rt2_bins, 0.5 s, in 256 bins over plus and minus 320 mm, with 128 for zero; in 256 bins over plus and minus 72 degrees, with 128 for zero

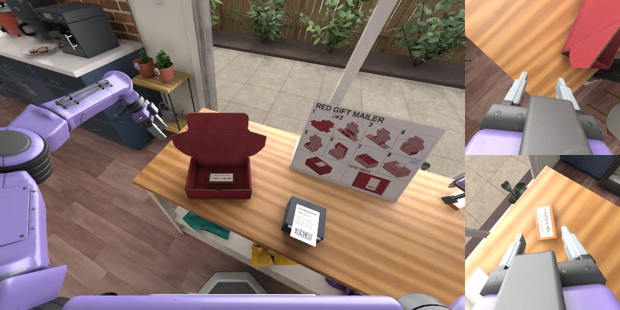R 414 -846 81, 24 -59 -77, -93 -38 0, 75. L 650 288 170, 1 -38 -92, -97 -21 8, 60. Base. Head 0 50. Camera 128 0 645, 64 0 -77, 0 -100 0

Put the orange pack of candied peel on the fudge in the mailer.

0 128 123 120 128 128 128 68 128 128 128 128 128 128 92 128 128 128 128 128
